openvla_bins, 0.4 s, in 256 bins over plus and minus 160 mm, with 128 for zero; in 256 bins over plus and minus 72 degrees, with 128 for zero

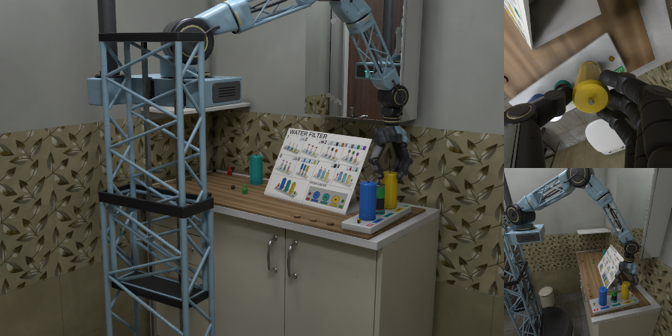R 492 18 2179, 0 98 22, 96 -6 28, 50, tips 0 -33 176, 30 25 176, 0 40 179, -30 25 176. Base. Camera 1493, 0 -98 -20

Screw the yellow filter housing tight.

128 128 131 127 204 143 58 128 128 128 128 128 128 128 128 128 128 128 128 128 128 128
